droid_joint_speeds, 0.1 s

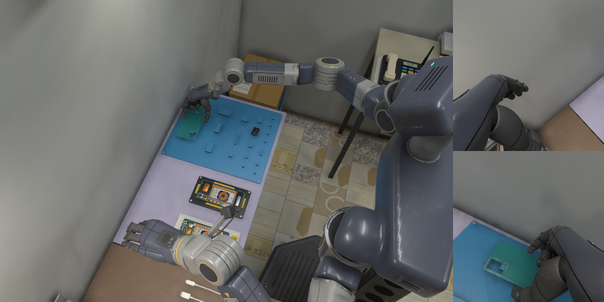R joints 30 68 -78 54 73 -47 15, 680 -140 882, -6 27 -96, 98 18 -1, 40, tips 15 9 124, 15 85 126, 7 44 74, -10 40 66, -21 39 60. L joints 92 85 -57 111 82 -73 17, 453 389 1158, 26 0 -97, -97 0 -26, 96, tips 15 12 123, 21 -106 124, 4 -106 125, -12 -107 122, -28 -104 102. Torso joints 585. Base. Camera 195 613 2029, 23 -50 -84, -88 -48 4

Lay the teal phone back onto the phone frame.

[-0.12, 0.00, 0.10, -0.31, 0.14, 0.03, -0.28, 0.58, 0.000, 0.000, 0.000, 0.000, 0.000, 0.000, 0.000, 0.000, 0.000, 0.000, 0.000, 0.000, 0.000, 0.000, 0.000, 0.00, 0.00, 0.00, 0.00, 0.00, 0.00, 0.00, 0.00, 0.000, 0.000, 0.000, 0.000, 0.000, 0.000, 0.000, 0.000, 0.000, 0.000, 0.000, 0.000, 0.000, 0.000, 0.000, 0.000, 0.000, 0.000, 0.00]
